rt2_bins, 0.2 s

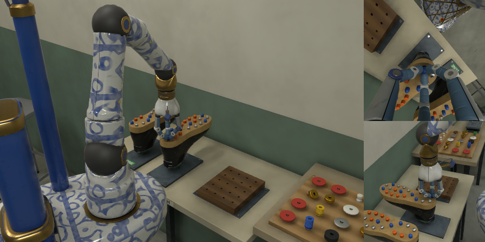R 339 237 179, -1 -1 -100, -61 79 0, 7, tips 0 -12 146, 10 6 146, -10 6 146. Base. Camera -112 -859 862, 37 80 -47, 90 -43 -2

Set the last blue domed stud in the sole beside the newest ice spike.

0 128 128 125 128 128 128 255 128 128 128 128 128 128 128 128 128 128 128 128
